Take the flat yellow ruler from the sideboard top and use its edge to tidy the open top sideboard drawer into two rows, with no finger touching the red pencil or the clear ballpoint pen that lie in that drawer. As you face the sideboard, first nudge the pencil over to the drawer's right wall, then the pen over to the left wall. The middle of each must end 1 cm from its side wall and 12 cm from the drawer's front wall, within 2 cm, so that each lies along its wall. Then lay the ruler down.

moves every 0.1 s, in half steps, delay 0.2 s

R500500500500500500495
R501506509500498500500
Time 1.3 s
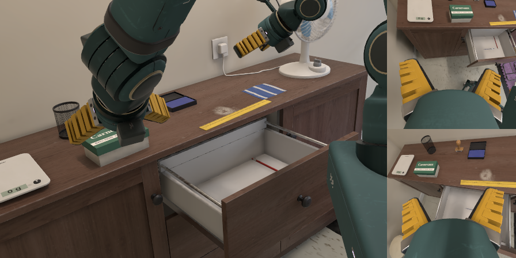C524 R530563506430561538555511583087e593463452 L469558387473567569592497538087e532469315

R500514521500494500481
R500526544503486501500
R499540566505480501483
R498554580504474500500
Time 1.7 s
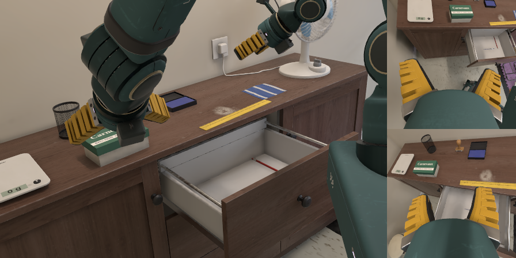C524 R530566511428560535550510586069e590465457 L469558387473567569592497538087e532469315

R498564584504472500482
R502568582505474501500
R502570580505474501483
R501572578505476501500
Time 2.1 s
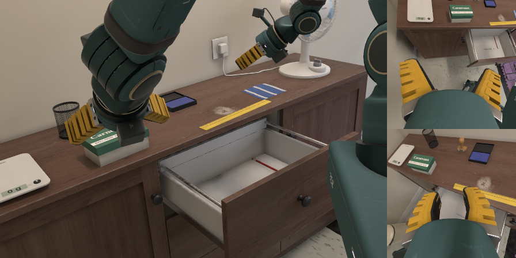C524 R530579529422559522532507594041e580477477 L469558387473567569592497538087e532469315

R499574577505476501485
R499576577504476500500
R499578574504478500489
R501578569505480501500
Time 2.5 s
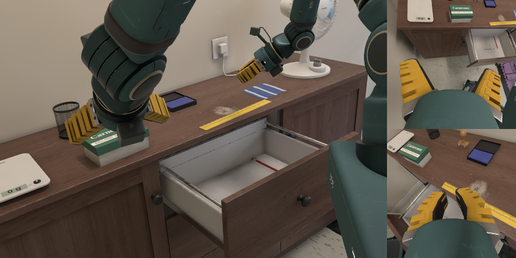C524 R530595546419558509513504599017e574497493 L469558387473567569592497539087e532469315

R501574564505480501492
R500560551504484500500
R500542535503490501500
R499520519503496501500
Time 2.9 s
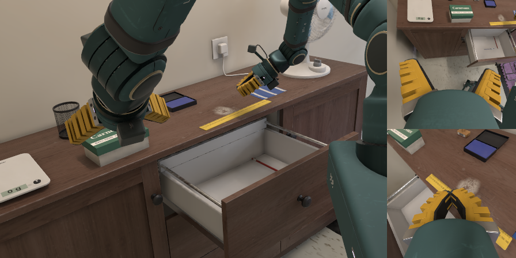C524 R530611559418558498498501600000e571519504 L469558388473567569592497539087e532469315

R499508510
hold
hold
hold
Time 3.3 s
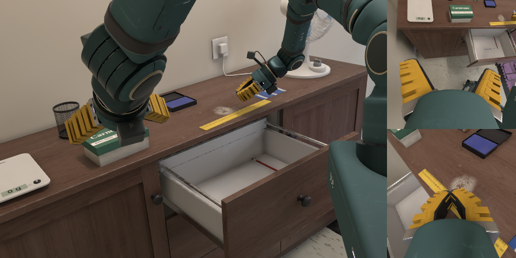C524 R530614562418558497496500600000e571524505 L469558388473567569592497538087e532469315

R500510500
R498522501
R496536500
R496544500
R498542501
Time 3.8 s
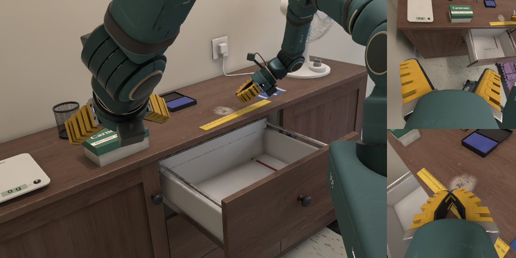C524 R529617562418558497496500600000e571528506 L469558387473567569592497538087e532469315

R498536501
R492522502
R485512506
R471514510
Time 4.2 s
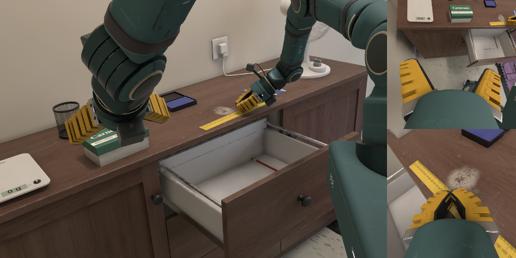C524 R529625562418557497496500600000e571534507 L469558387473567569592497538087e532469315

R461512513
R454512516
R452512517
R452512517
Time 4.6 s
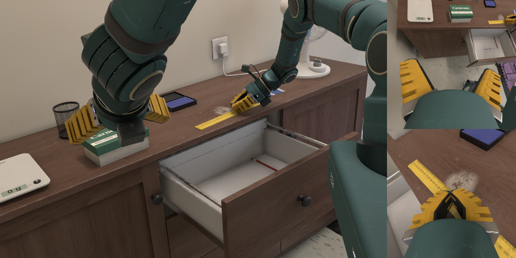C524 R523625565418557497496500600000e568538507 L469558387473567569592497538087e532469315

R455512517500502500500
R465512511500506500500
R478512501498510501500
R490512492497516499500
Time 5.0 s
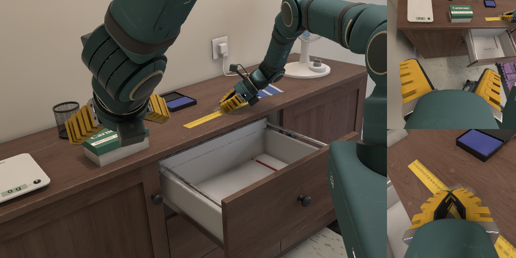C524 R514625569418557498497499600000e564542507 L469558387473567569592497538087e532469315

R502512483499520498500
R510512478499524498500
R514512476499524498500
R516512477499524498500
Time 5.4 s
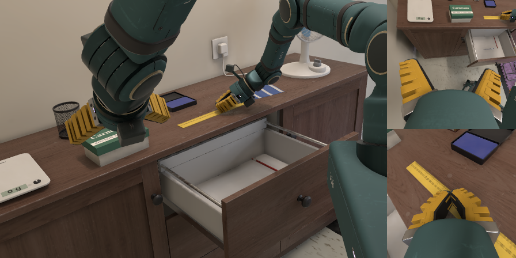C524 R513625567418557508509499600000e565535506 L469558387473567569592497538087e532469315

R515512475497524499500
R515512470497524499500
R514512469499524498500
R514512469498524497500
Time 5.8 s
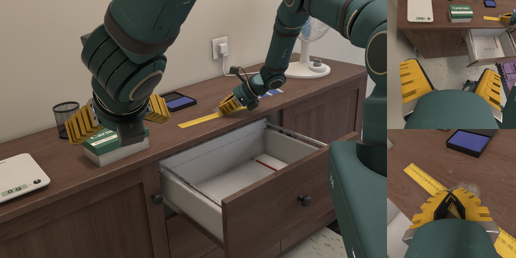C524 R516625562420556522526500597000e567527505 L469558387473567569592497538087e532469315

R514512469496524498500
R512512465497524499500
R510512466497524499500
R509512467496522498500
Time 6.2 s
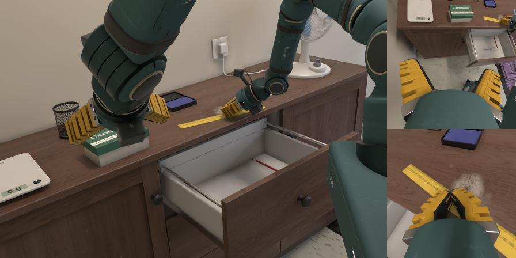C524 R518625556425556535542500591000e568521504 L469558387473567569592497538087e532469315

R508512470498520497500
R507512477499516498500
R505512485499510498500
R504512491497506499500
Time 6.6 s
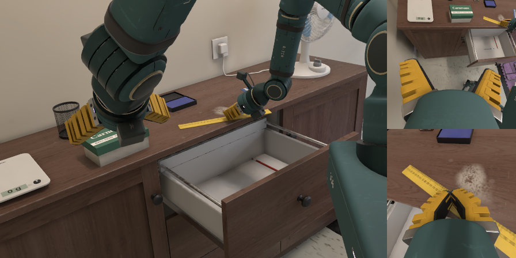C524 R520625550432556546556500583000e566518502 L469558387473567569592497538087e532469315

hold
hold
hold
R501504497499500498500
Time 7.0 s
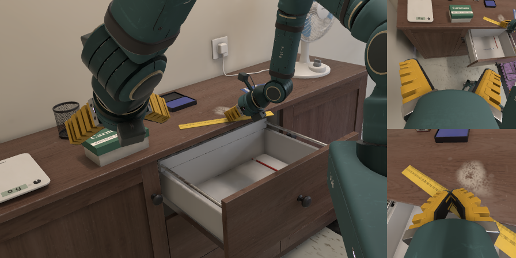C524 R520625549433556548558500581000e565518502 L469558387473567569592497538087e532469315

R501496497501498497500
R503486498508494498500
R505478501516490500508
R510478501524484502500
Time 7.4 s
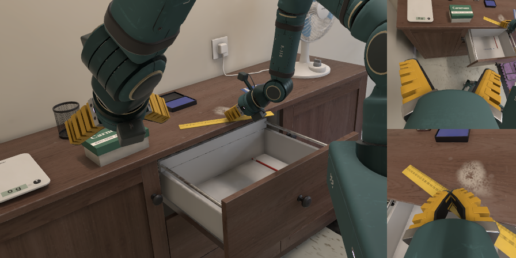C524 R521624548433556548557497582000e565516501 L469558388473567569592497538087e532469315

R513482502529480502508
R516486504532478502500
R521486504532478502500
R525488504532478502500
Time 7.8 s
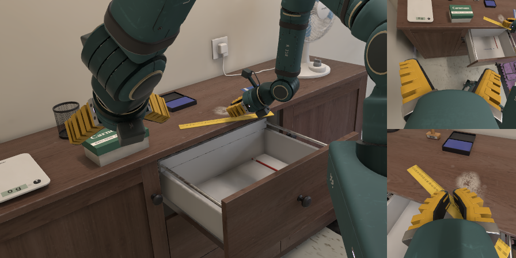C524 R523620549425545549545480587008e567517502 L469558387473567569592497538087e532469315

R528488504532478502500
R534490506532478502500
R535490505532478502505
R536492507531480501500
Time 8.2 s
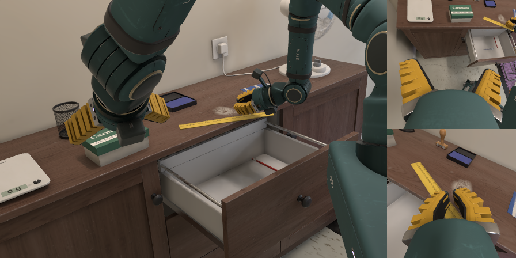C524 R530617550417533545531460586008e571520504 L469558387473567569592497538087e532469315

R537492508532480502507
R540494509532478502500
R542496508532478502500
R542496508532478502500
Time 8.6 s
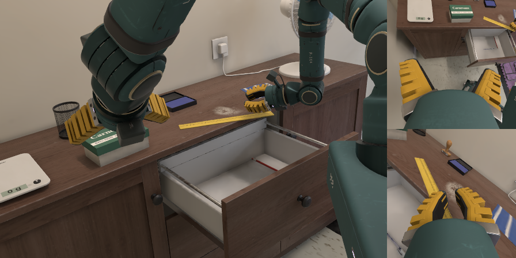C524 R538615552410522538519441579018e575525506 L469558387473567569592497538087e532469315

R541500506531478501500
R542502508532478500500
R540504509532480502505
R539506507532478502500
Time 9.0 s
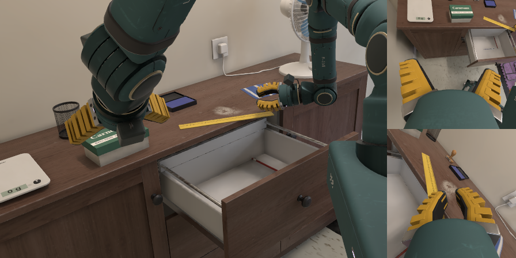C524 R547615553405514526507424565018e580531508 L469558387473567569592497538087e532469315

R539510507532478502507e513546506
R535514508532480502500e515548505
R532516507532478502500
R529518506531478501500
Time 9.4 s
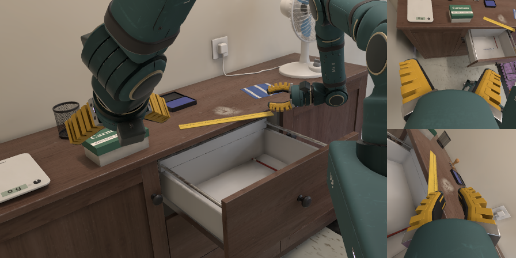C524 R555617555401507513500411545027e584541510 L469558387473567569592497538087e532469315

R526522505531478501503e535548500
R521526504532480502500e537552499
R521528504532480502500e533556497
R515532503531480501500e522558494
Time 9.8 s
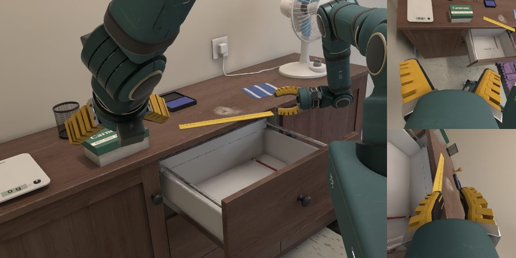C524 R561621556400504498495403523032e590552510 L469558387473567569592497538087e532469315

R509530504528482500500e522556494
R504524502520486502500
R503516501513492502500
R502508499506496499500
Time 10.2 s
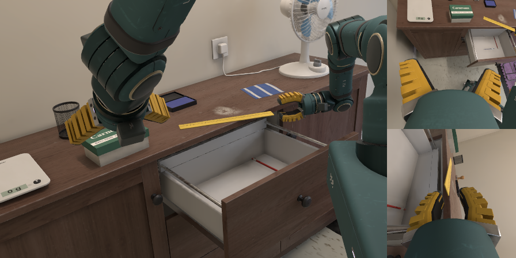C524 R563628557401505486495400502032e595564509 L469558387473567569592497538087e532469315

hold
hold
hold
R493500500
R485500497
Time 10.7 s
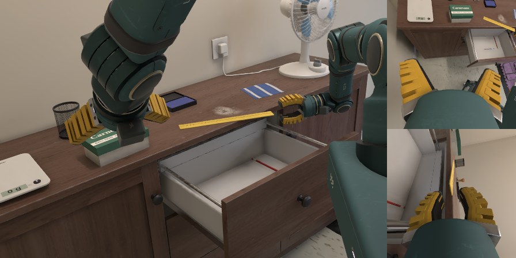C524 R563629557401506484494400500032e595565508 L469558388473567569592497538087e532469315

R472502496501498502500
R465502495
R463504492500498500500
R463502492
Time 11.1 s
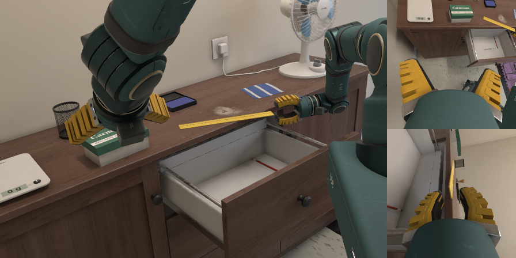C524 R558629556402505483495400499032e593564509 L469558388473567569592497538087e532469315

R471502494
R483500498
R490500499
hold
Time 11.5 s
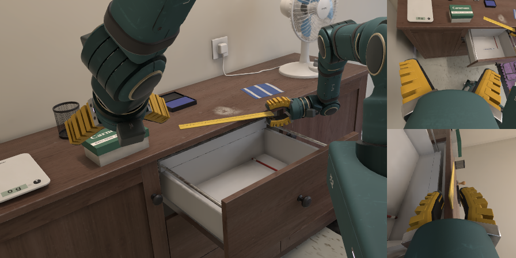C524 R552629555402505483495400499032e589563509 L469558387473567569592497538087e532469315

hold
R501500502500498500467
hold
hold
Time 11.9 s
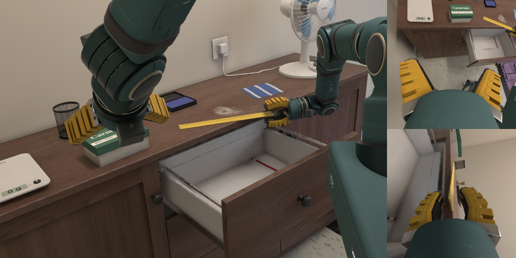C524 R551629555402505482495400499032e589563509 L469558387473567569592497538087e532469315

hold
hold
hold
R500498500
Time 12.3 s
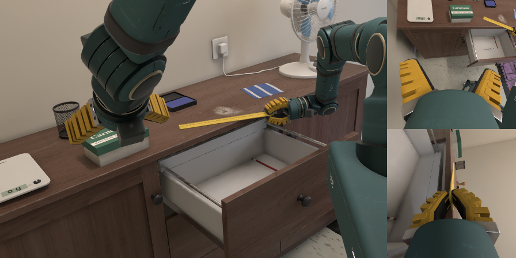C524 R551629555402505482495400499001e589563509 L469558387473567569592497538087e532469315

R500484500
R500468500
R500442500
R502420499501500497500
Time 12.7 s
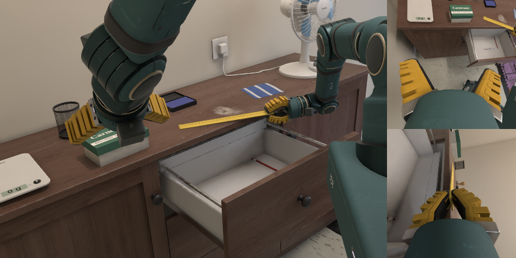C524 R551626555402505482495400499001e589559509 L469558388473567569592497538087e532469315

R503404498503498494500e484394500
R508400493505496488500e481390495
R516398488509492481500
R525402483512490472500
